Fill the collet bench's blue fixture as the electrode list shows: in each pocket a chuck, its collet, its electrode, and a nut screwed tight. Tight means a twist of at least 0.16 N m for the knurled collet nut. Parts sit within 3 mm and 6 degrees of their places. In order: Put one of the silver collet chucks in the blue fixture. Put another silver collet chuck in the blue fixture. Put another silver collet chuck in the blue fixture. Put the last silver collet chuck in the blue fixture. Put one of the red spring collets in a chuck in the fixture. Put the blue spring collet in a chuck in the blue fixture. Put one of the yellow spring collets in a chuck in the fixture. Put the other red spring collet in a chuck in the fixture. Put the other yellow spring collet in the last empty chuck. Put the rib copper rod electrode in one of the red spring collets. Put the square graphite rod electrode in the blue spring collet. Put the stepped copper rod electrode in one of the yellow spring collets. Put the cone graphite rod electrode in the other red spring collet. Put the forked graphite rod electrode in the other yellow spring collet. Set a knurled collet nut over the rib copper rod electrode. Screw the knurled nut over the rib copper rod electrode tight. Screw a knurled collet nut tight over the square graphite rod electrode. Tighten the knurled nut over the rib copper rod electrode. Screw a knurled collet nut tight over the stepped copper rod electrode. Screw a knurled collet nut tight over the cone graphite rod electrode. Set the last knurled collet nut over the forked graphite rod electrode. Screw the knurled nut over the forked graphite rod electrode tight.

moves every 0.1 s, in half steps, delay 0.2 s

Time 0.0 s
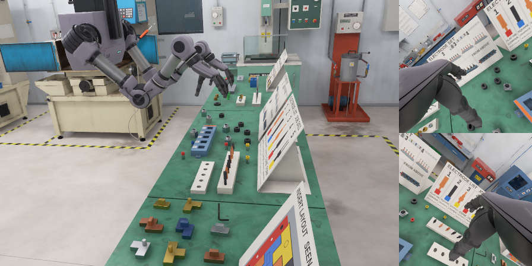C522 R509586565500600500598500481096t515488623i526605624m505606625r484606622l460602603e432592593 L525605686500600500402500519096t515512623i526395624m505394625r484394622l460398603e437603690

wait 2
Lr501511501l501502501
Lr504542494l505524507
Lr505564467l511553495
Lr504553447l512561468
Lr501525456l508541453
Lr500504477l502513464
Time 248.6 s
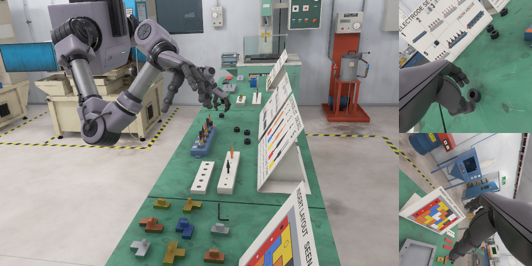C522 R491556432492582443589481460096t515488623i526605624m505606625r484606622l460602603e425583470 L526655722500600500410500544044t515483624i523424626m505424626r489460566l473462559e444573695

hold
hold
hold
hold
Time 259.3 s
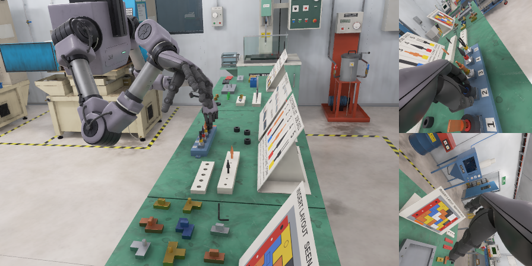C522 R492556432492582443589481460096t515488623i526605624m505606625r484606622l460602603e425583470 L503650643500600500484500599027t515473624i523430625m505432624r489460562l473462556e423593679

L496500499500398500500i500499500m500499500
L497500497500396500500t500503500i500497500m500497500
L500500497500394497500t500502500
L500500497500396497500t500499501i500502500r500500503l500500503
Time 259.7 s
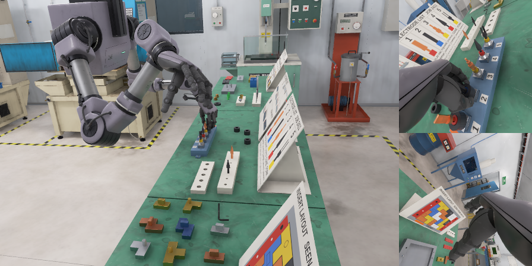C522 R491556432492582443590481460096t515488623i526605624m505606625r484606622l460602603e424583470 L503650643499600500426499567031t515474624i523428625m505429625r489460563l473463557e408594676

L499500496501416499500t500496501i499505500m500499501
L501498499501438499500t500496500
L500498500501486499500t500494500i499506500
L499500501503536500500t500496499i500502500m500502500
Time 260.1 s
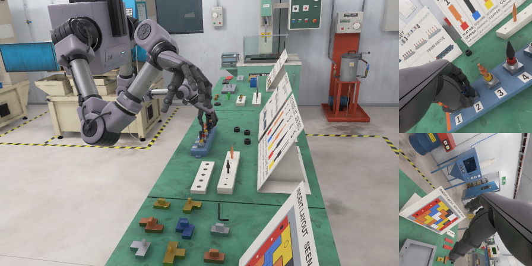C522 R491556432492582443589481460096t515488623i526605624m505606625r484606622l460602603e425583470 L503650643500600499401500511030t515473625i523430626m505427625r489460566l473463560e399601656

L501500504503572500500t501490498i500504499m500504499r500500498l500500498
L503500503500596500500t501485495i499508497m500507497r500500497
L501500504500604500500t501483494i499509497m500507497l500500497
L503498503499608501500t501483495i499510498m500507498r500500497
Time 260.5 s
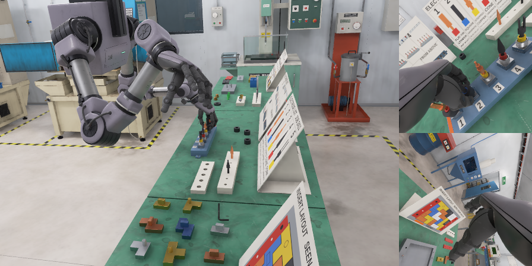C522 R491556432492582443590481460096t515488623i526605624m505606625r484606622l460602603e425583470 L503650643500600501416499554026t516471625i522431626m505430625r489460564l473463558e404597670

L503498503499608501500r500500497l500500498
L504498501497602500500t500484495l500500498
L503498500497562500500i499511497r500500497l500500498
hold
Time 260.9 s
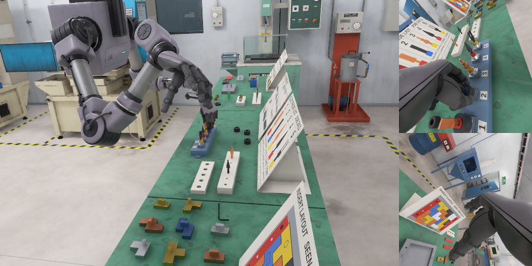C522 R491556432492582443589481460096t515488623i526605624m505606625r484606622l460602603e425583471 L503650643501600501477499597025t516470624i522431626m505430625r489460561l473463556e421593679

L500498500499504501500r500499497l500499498
hold
hold
Lr500499499l500499498
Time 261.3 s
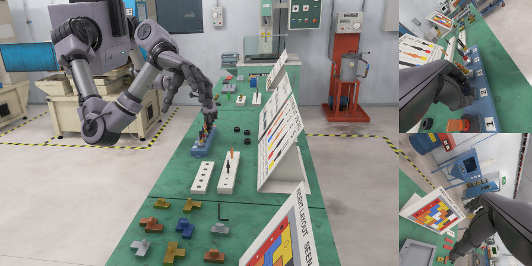C522 R491556432492582443590481460096t515488623i526605624m505606625r484606622l460602603e425583470 L503650643500600500487500599025t515470624i522432625m505430625r488459558l473462553e424593679

hold
hold
L503496500r500499499l500499499
hold
hold
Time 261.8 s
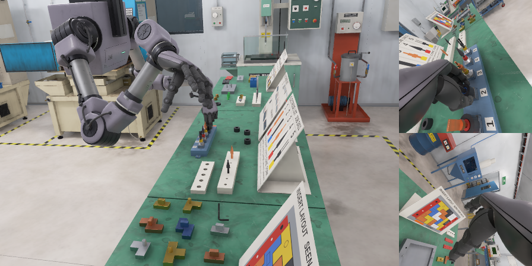C522 R491556432492582443590481460096t515488623i526605624m505606625r484606622l460602603e425583470 L503650643500600500487500599025t515470624i522432625m505430625r488458557l472461551e424593679

hold
L501498499t501488496i499507498m500506498
L501498499500492500500t500496499i500502499m500502499
L500498500500454500500t500501500i500499500m500499500
L500500500500416500500
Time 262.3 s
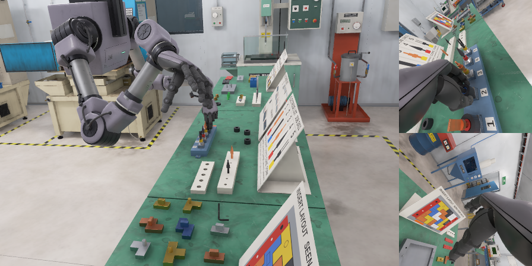C522 R491556432492582443590481460096t515488623i526605624m505606625r484606622l460602603e425583470 L503650643500600500486500599025t515471624i522432625m505430625r488457556l472460551e424593679

L497500500500398500500i500499500m500499500
L499500499501396499500t501500500m500499500
L500500497501396499500t500502500i500498500m500497500
L499500496500398497500t501500500i500501500m500502500r500503510l501502509
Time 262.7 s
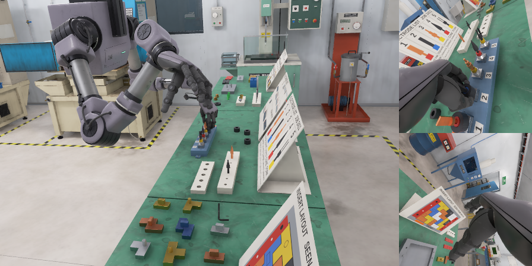C522 R491556432492582443590481460096t515488623i526605624m505606625r484606622l460602603e424583470 L503650643499600500433499574029t514473624i523429626m505428625r488457556l472460551e408594676

L499500496500412497500i500501500m500505500
L499502499501438499500t501499500i500501500m500505500
L500502500503488500500m500505500l500500502
L501502501503536500500m500505500
